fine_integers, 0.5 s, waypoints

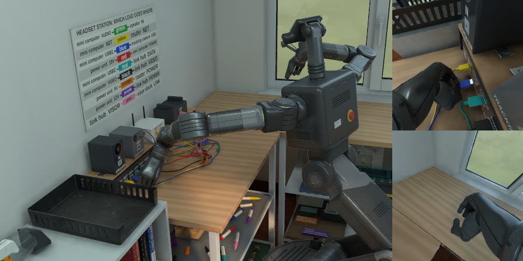R 398 -336 266, 35 21 -91, 52 -85 0, 6, tips 18 32 107, 18 63 107, 7 44 74, -10 40 66, -21 39 59. L 530 516 10, 45 7 -89, 44 -89 15, 0, tips 15 -37 107, 19 -51 108, 6 -44 67, -10 -42 60, -21 -40 55. Base. Camera -786 1531 907, 64 -66 -38, -73 -68 -6
39750,-33602,26650,-28594,-8077,-6095,642,1768,3188,10655,1781,6265,10743,666,4394,7427,-951,4015,6570,-2132,3917,5935,52979,51586,982,29216,7400,7320,0,1527,-3746,10682,1931,-5121,10847,635,-4437,6725,-964,-4162,6032,-2135,-4013,5471,0,0,0

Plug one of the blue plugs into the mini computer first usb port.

39763,-33588,26657,-28588,-8075,-6096,616,1762,3208,10651,1790,6286,10744,663,4403,7447,-955,4009,6534,-2072,3899,5912,52978,51556,718,29006,8181,7400,0,1827,-4346,10382,2047,-4540,10454,634,-4400,7045,-964,-4062,6232,-2056,-4009,5639,23,7,-3
